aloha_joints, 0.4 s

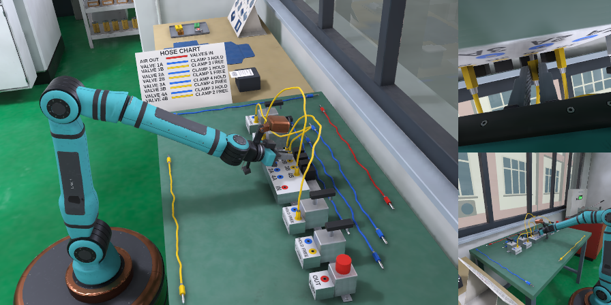R joints -20 1 117 93 23 -105, 735 334 73, 64 65 -41, -71 70 -1, 13. Base. Camera 1058 -992 1001, -32 77 -55, 94 34 -7
[-0.343, 0.022, 2.037, 1.625, 0.406, -1.832, 0.12, 0.000, 0.000, 0.000]

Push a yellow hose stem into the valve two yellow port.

[-0.344, 0.039, 2.043, 1.583, 0.398, -1.801, 0.00, 0.000, 0.000, 0.000]
